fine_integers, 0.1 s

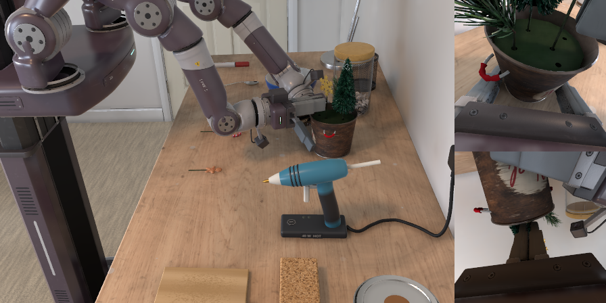R 621 -84 126, 94 34 -2, -34 94 1, 6. L 647 -66 21, 45 -77 -45, -86 -50 0, 89. Camera 559 -1079 614, -13 84 -52, 99 11 -8
62067,-8432,12595,-2647,15803,2781,629,64724,-6598,2099,19933,-11440,12330,8937

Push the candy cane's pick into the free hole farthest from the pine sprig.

59514,-9064,12835,-2414,17130,2818,815,64687,-6606,2102,19944,-11421,12309,8500
